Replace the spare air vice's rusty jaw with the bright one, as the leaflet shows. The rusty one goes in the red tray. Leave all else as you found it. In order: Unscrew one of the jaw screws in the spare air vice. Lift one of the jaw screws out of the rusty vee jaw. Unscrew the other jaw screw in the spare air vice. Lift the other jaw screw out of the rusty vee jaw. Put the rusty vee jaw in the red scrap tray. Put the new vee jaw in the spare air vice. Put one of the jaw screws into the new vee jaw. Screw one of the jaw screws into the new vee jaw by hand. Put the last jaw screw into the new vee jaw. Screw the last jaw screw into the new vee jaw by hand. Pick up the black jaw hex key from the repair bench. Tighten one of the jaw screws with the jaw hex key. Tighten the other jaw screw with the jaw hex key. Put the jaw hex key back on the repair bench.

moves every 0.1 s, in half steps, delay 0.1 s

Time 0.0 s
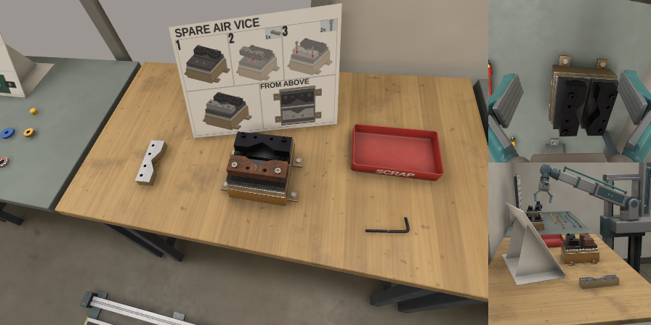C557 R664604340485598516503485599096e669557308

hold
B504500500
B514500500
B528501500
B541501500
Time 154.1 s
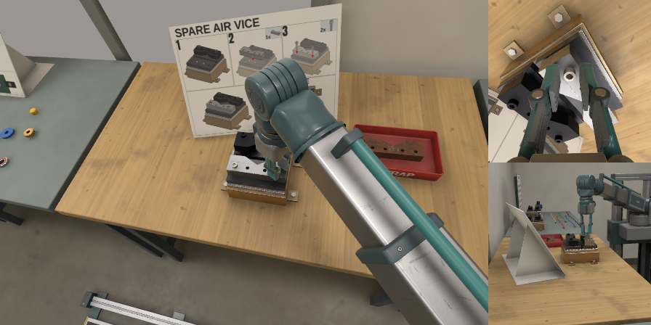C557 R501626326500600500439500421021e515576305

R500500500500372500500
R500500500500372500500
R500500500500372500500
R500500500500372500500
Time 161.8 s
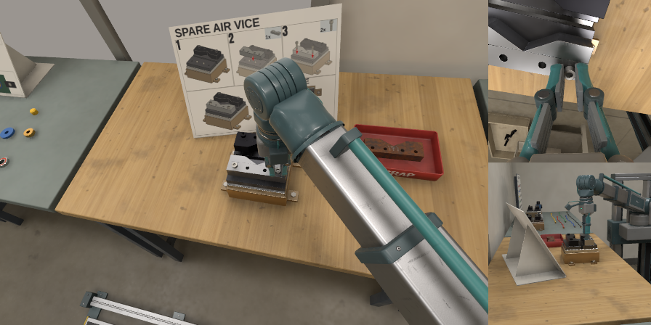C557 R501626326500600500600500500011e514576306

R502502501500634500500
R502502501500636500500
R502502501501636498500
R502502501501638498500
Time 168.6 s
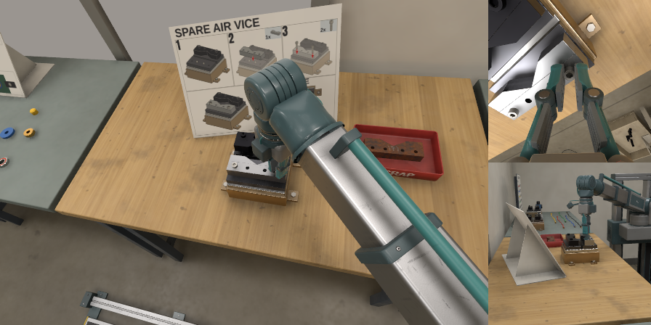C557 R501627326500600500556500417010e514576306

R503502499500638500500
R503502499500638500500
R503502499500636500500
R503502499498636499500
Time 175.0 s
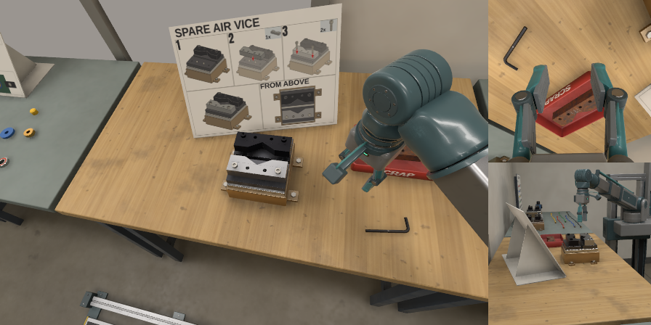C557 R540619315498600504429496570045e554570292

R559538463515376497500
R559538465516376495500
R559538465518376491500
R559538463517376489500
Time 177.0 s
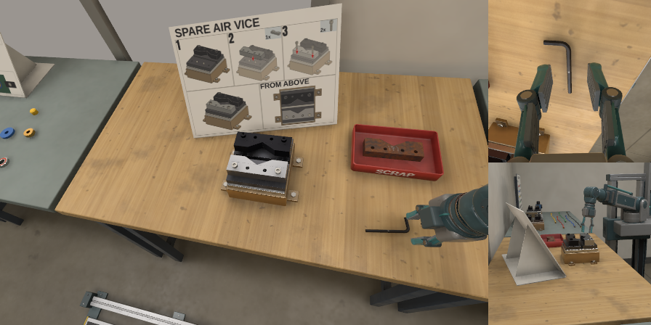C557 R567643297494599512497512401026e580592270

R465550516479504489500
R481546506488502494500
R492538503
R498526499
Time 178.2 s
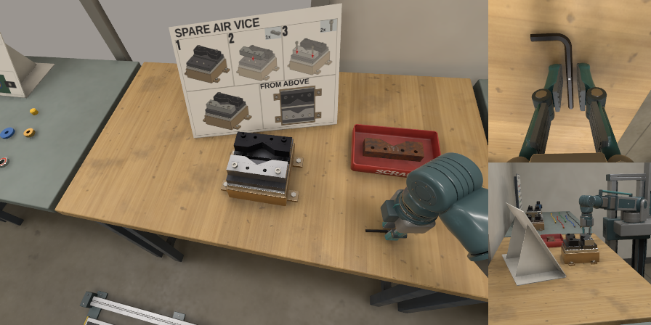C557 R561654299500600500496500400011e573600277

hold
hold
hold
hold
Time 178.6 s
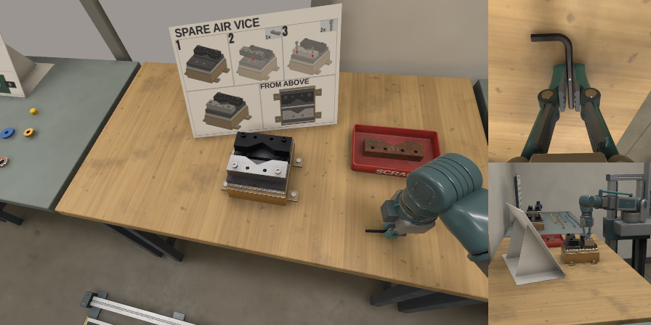C557 R561654299500600500496500400006e573600277

hold
R500482500
R497458501500498500500
R490422506500494500500
R477400513500486500500
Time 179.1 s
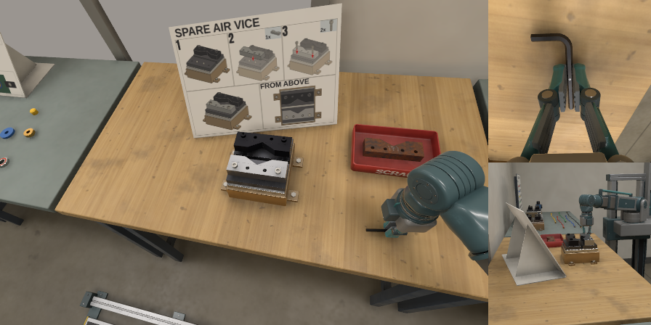C557 R561651299500600500496500400006e573597277

R453390525498474499500
R428396539498460499500
R403416553500446500500
R387440563500436500500
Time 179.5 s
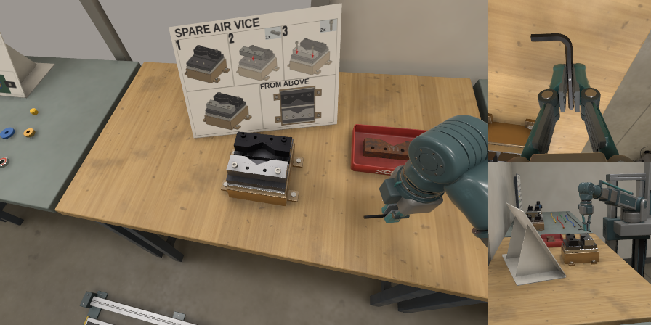C557 R555633303500600500509500400006e566582282

R378460567500430500500
R374470570500428500500
R374474570499428502500
R372474569499428502500
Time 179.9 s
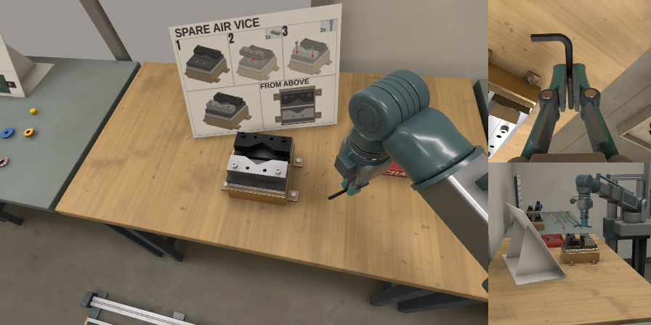C557 R534624315501600500548499412006e547574295

R372474569499428502500
R372474569502428501500
R374476570502428501500
R380480566502430501500
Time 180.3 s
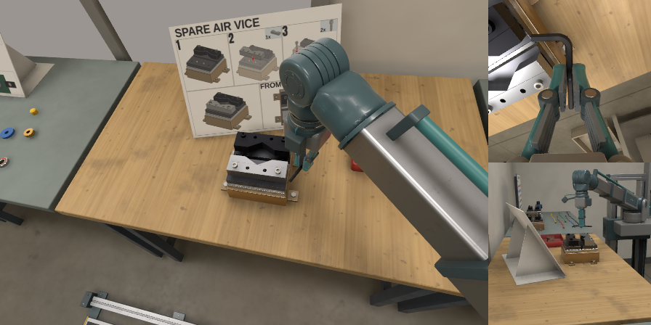C557 R512620327501600499581499441006e526569308

R399502556499442502500
R424524542499456502500
R457546523500474500500
R479550510502488501500
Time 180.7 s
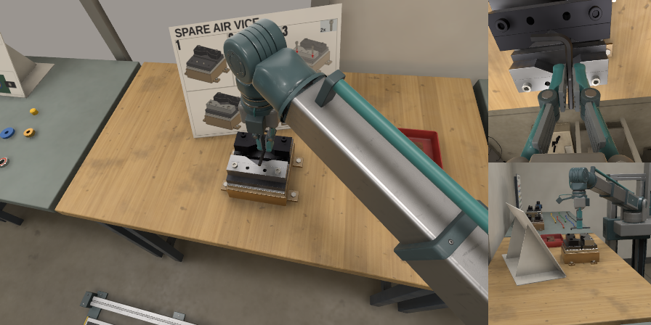C557 R494619338501600499597499475006e509568320

R496544500
R500530500
R502514501
hold
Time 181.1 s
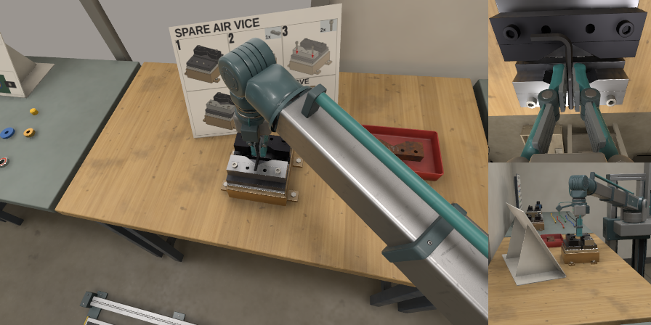C557 R491627339500600500598500480006e507575320

hold
R500502500
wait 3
R500502500500500500510
R500502500500500500509
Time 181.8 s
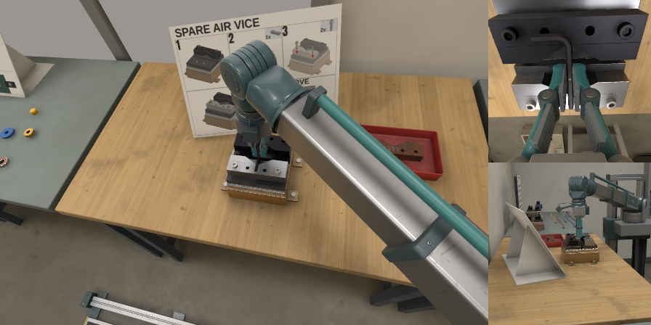C557 R491627339500600500598500480006e507575320

hold
hold
R500500500501500507500
R501502498505500521500
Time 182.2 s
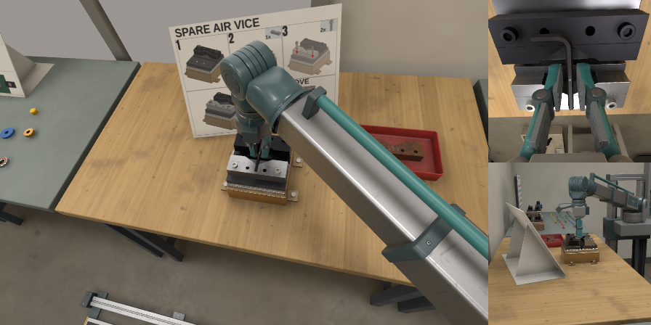C557 R491628339500600500598500480015e507576320

R503504499508500533500
R505504498508500540500
R503504499508500542500
R502504501508500542500
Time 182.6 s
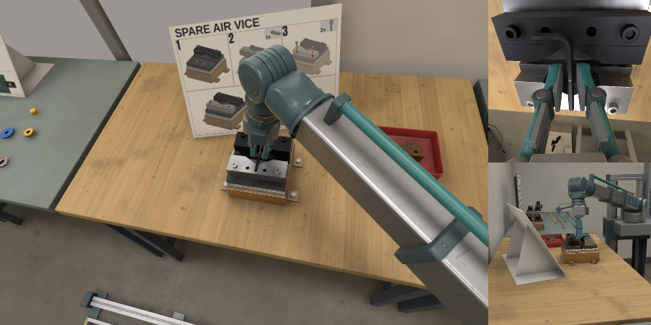C557 R491628339484599504597516480015e515577318

R500504500508500542500
R502504501509500543500
R503504499507500535500
R501502498504500522500
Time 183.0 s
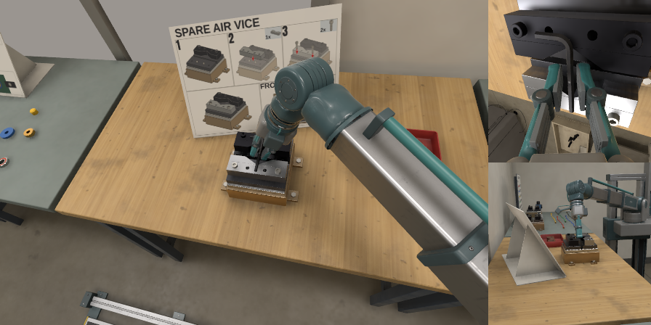C557 R492629339457590509588544482015e531583313

R500500500
hold
R500500500500500500485
R500500500
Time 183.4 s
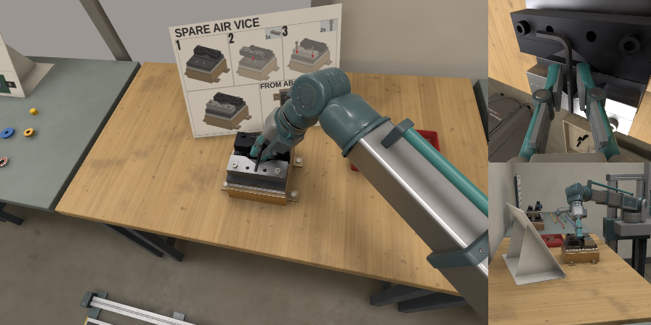C557 R492629339451587510585550482015e533584313

hold
hold
hold
hold
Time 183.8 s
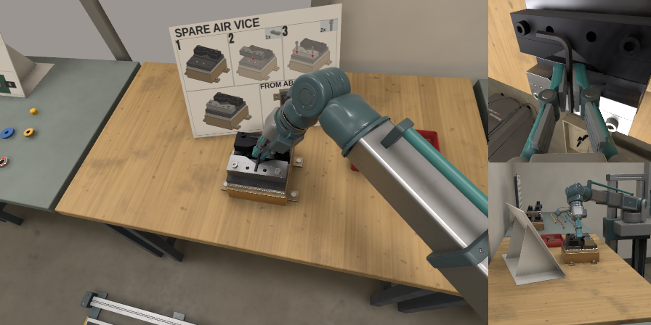C557 R492629339451587510585550482005e533584313

hold
hold
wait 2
R500478500500502500500
R500456500496506503500
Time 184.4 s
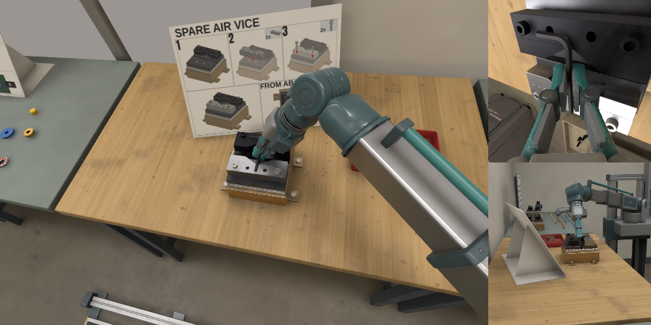C557 R492629339451587510585550482005e533584313

R496430500485526508500
R491420500469550516500
R486428502454572524500
R485444503445586528500
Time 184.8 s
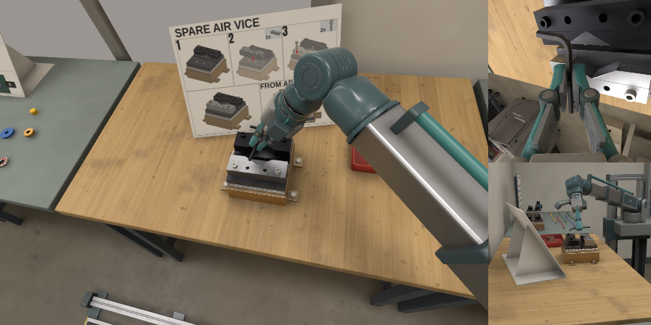C557 R491617339448585510576551461005e534576313

R485464503438590529500
R483476502434592531500
R484484501430590531500
R483490502427588532500
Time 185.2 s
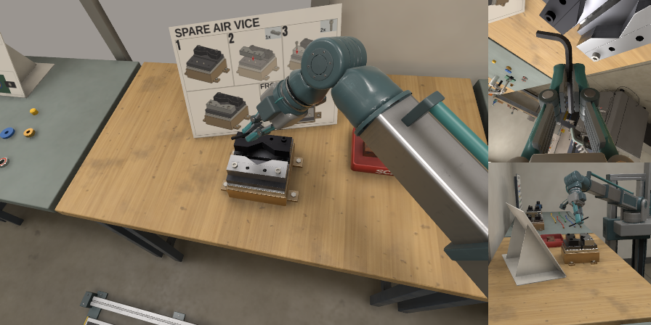C557 R488611340437577511525533409005e537573313

R485494503425584531500
R483496502424582530500
R485498503421580531500
R483500502416578531500
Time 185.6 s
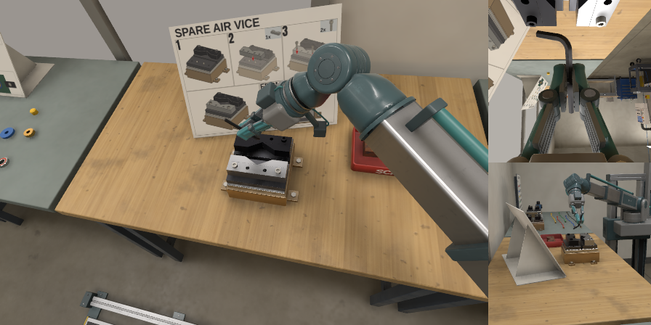C557 R485610340430570511479495402005e538575313

R485502503414576532500
R484504501414574532500
R484508501412570531500
R484512501410566530500
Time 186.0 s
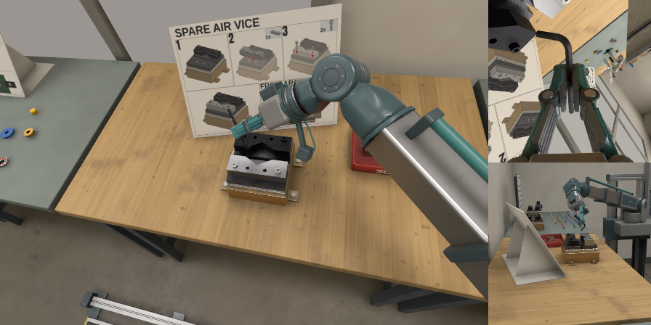C557 R482610341422561512447444437005e540580313

R485518503413560529500
R487526503421552527500
R491532500442538522500
R496538500462524512500
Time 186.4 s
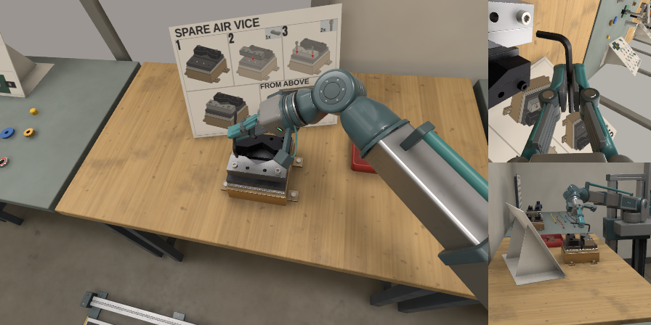C557 R480614341416552512447416493005e541587313

R497528501481512506500
hold
hold
hold
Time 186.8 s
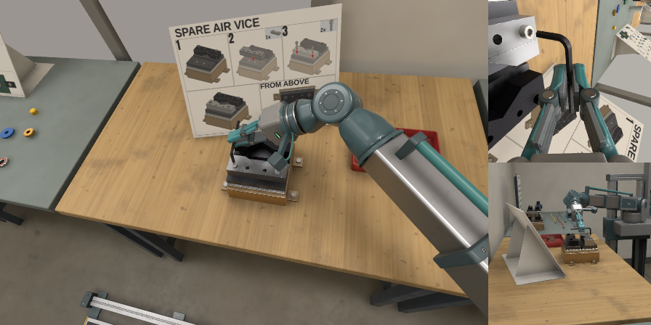C557 R479618341414550513451413508005e541593313

R500502500
R500506500
R500510500
R500512500500502500500
R500512500
R500512500
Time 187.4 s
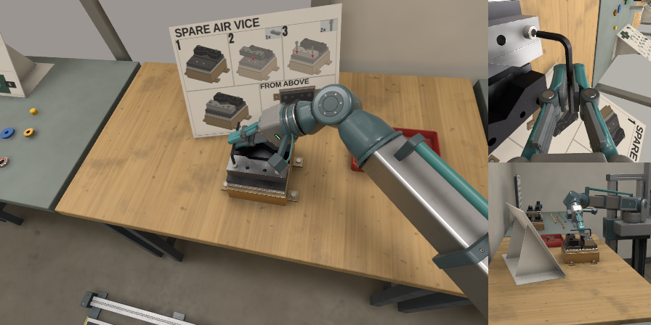C557 R479619341414550513451413508005e541594313

R500510500
R500508500
R500508500
hold
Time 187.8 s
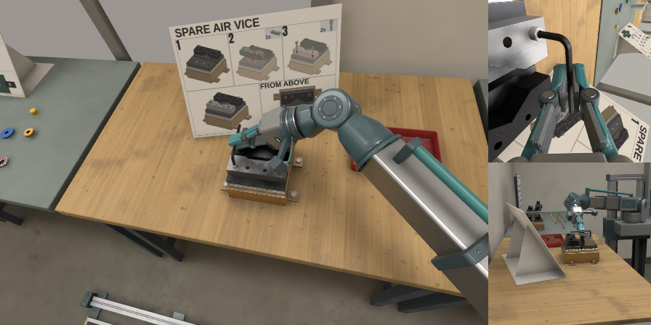C557 R479621341414550513451413508005e541596313

hold
R500502500
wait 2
R500502500500500500510
R500502500500500500509
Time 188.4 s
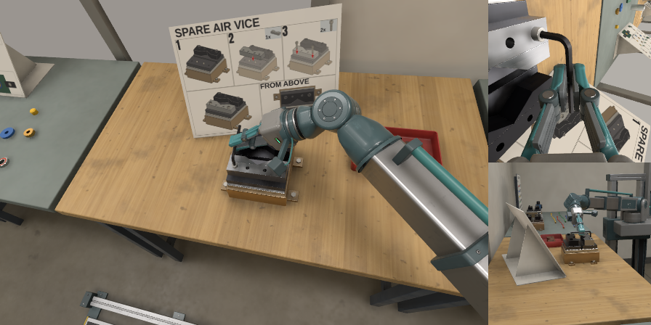C557 R479622341414550513451413508005e541596312

hold
hold
R500500504
R498500517
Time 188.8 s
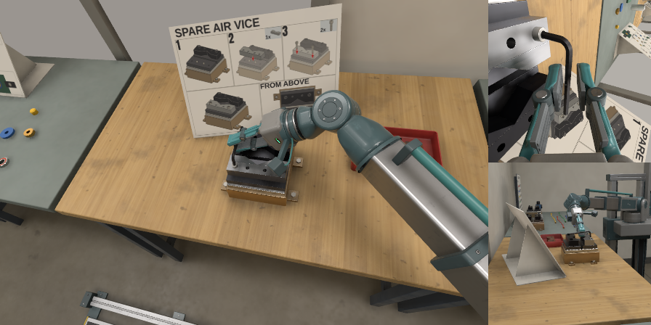C557 R479622341414550513451413508015e541596312

R499502529500498500500
R500502536
R500502538
R500502538
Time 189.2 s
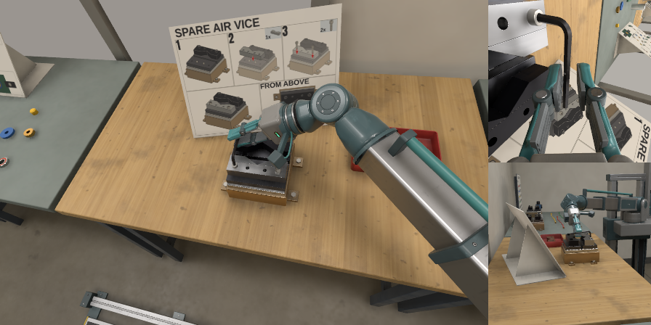C557 R479622346414550513451413508015e541597317

R499502533501498498500
R500502522
hold
hold
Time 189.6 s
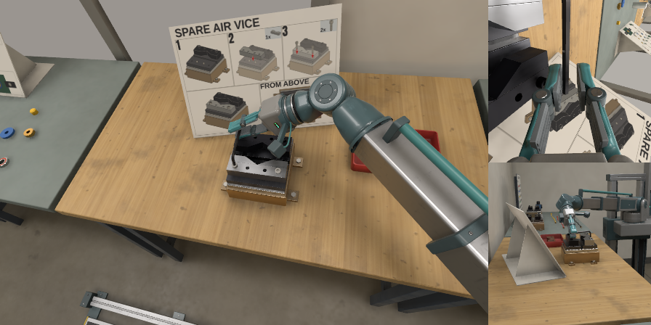C557 R479623351414550512450414507015e540596323

R498500499500502500485
hold
hold
R500500500
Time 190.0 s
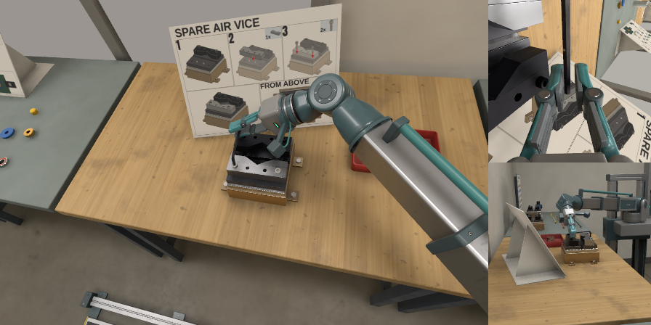C557 R479623351414550513450414507006e540596323

hold
hold
hold
hold
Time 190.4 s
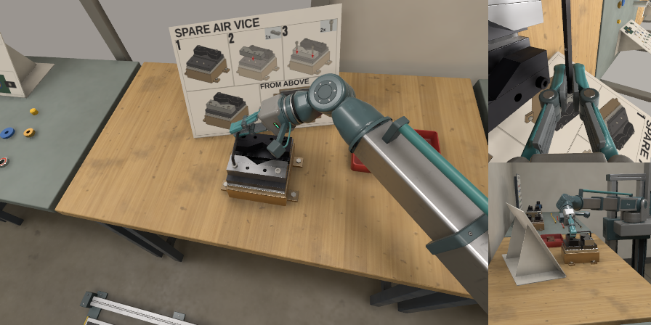C557 R479623351414550513450414507004e540596322

R503500499500502500500
R507500499502508501500
R512500499502514501500
R514500498500518500500
R514500498500518500500
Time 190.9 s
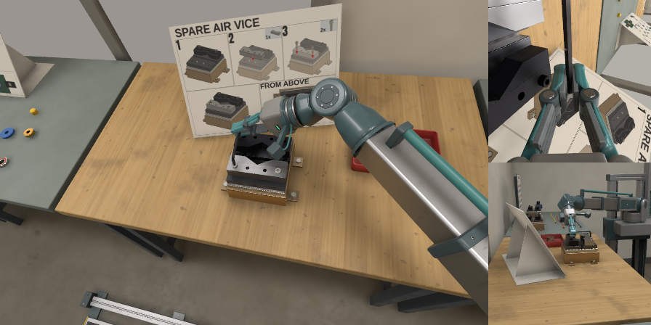C557 R481623351415550519451413510004e541597319

R513500497500518500500
R513500496500518500500
R513500496500520500500
R515500497500520500500
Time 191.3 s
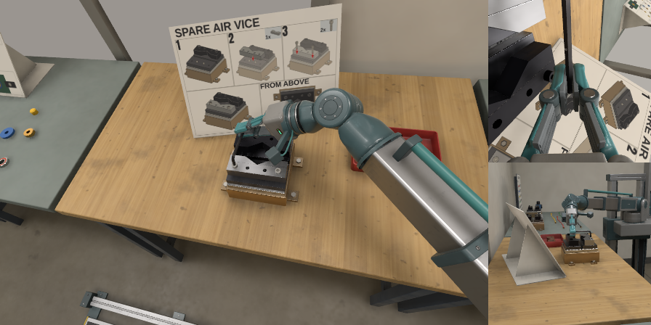C557 R482623351417550527453413515004e542597315

R516500495500520500500
R516500495498520499500
R517500493498520499500
R517500493498520499500
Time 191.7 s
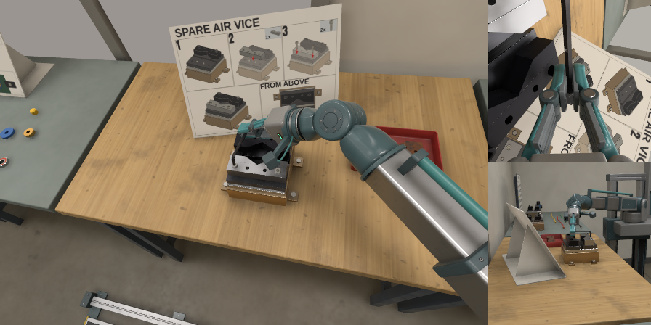C557 R484623350422550537454413520004e542597309

R517500493498520499500
R518500491498520499500
R518500491497520501500
R516500490499520502500
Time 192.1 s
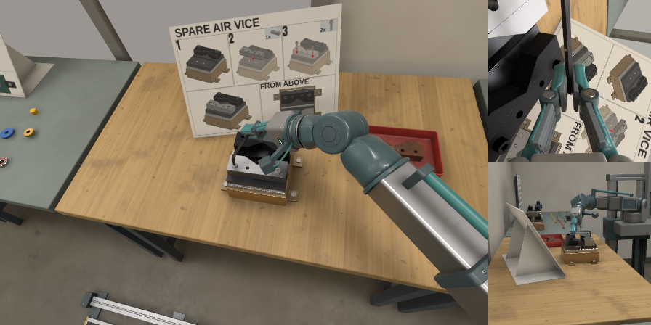C557 R486623349427550546457413526004e542597303

R516500490497520501500
R517502489497520501500
R517502489497520501500
R517502489497520501500
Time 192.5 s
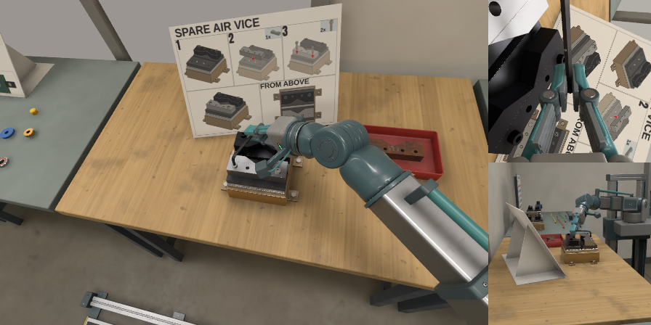C557 R488623348432550554461413530004e541597297

R517502489497520501500
R518502487497520501500
R516502486497520501500
R516502486497520501500
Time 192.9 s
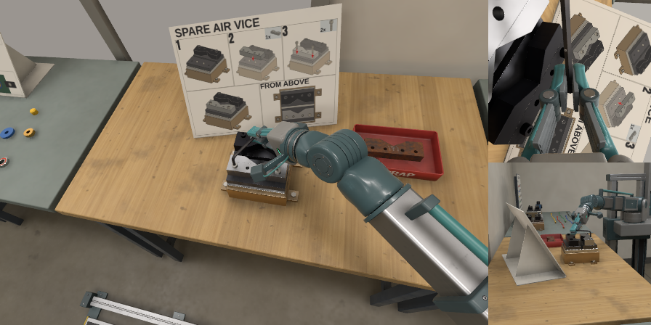C557 R490623346440549563465413534004e539597290

R516502486497520501500
R517502484497522501500
R517502484496522500500
R515502483495520502500
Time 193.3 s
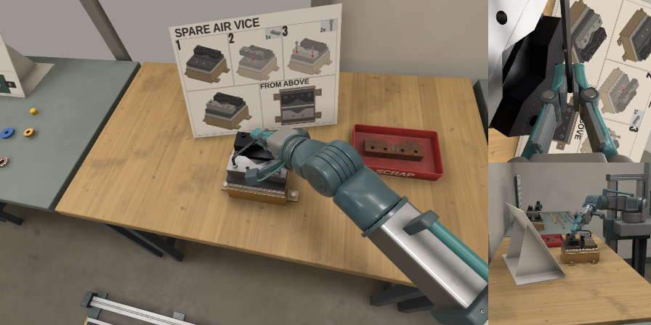C557 R492623345447549569468413538004e538597287

R515502483496520503500
R516502481496520503500
R515502481496522503500
R515502481496522503500
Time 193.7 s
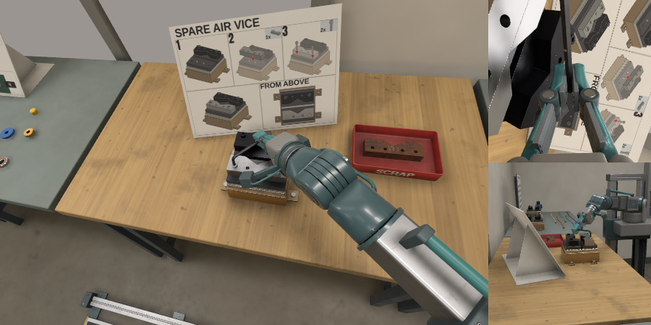C557 R493623343455549575473413541004e535597282

R515502481496522503500
R515502480496522503500
R514502478496522503500
R514502478496522503500
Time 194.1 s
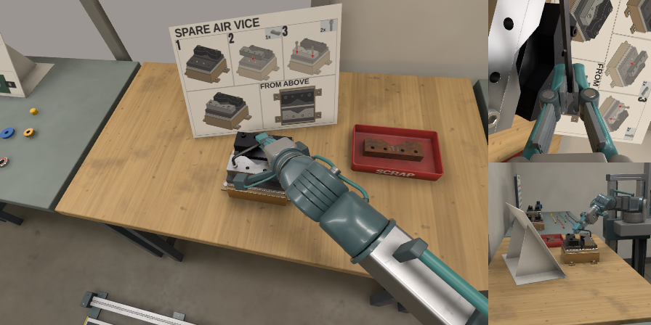C557 R494623341464549580478413544004e532597278

R512502477496522503500
R512502477496522503500
R512502477496522503500
R510502476496522503500
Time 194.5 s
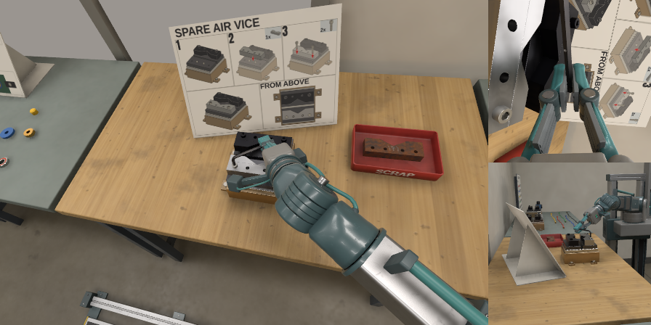C557 R495623339474549583483413546004e528597274

R510502476496522503500
R510502476496522503500
R508502475498522504500
R508502475498522504500
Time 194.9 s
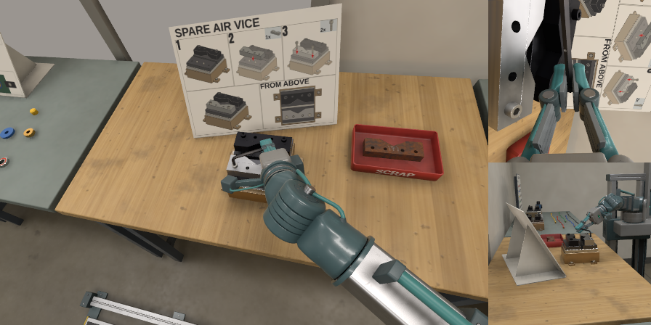C557 R496623337484549586488413548004e524597271

R508502475497522505500
R501498498500500500500
hold
hold
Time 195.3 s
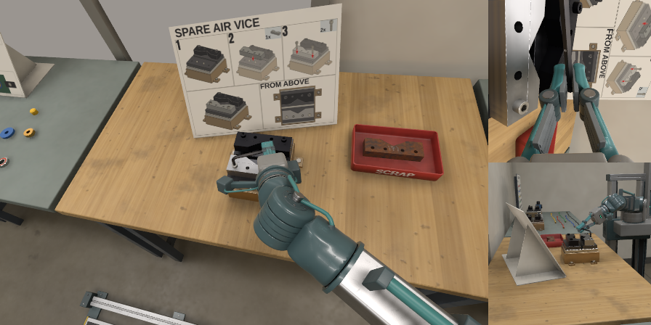C557 R496623336489549587491413548004e521597270

hold
hold
hold
R500498500499500502510
R500498500499500502509
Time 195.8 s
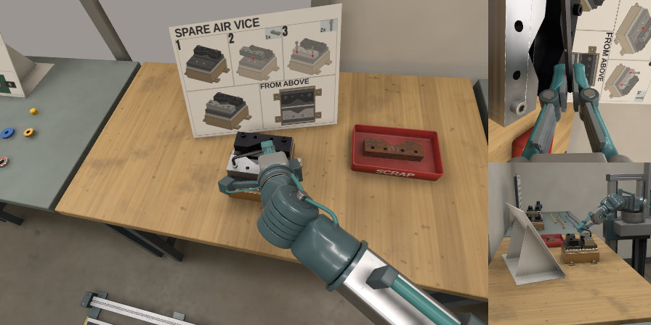C557 R496623336488549586490413548004e522597270

hold
hold
hold
R489500499499496502500
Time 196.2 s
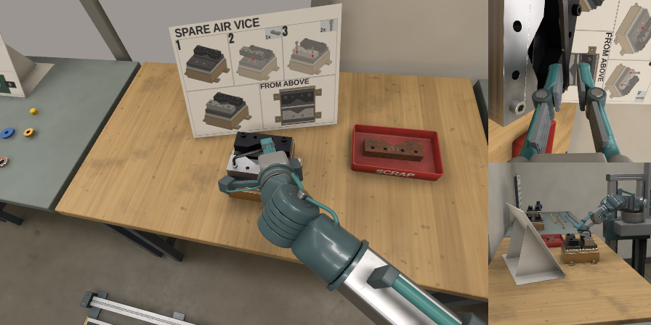C557 R496622336487549586490413548015e522597270

R478500495499490502500
R467498494499484502500
R464498491499482502500
R464496491498482504500
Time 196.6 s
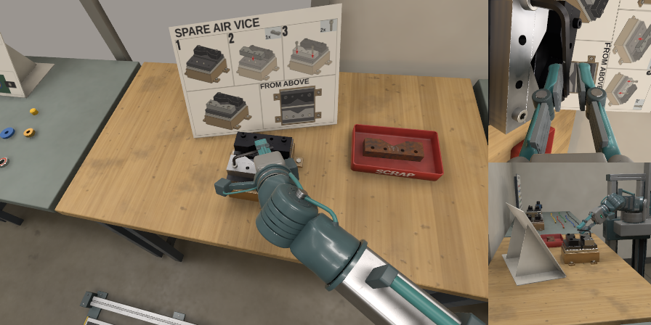C557 R492622335480549585488413548015e521597270

R466496487498484504500
R473496491498488504500
R485498494499492502500
hold
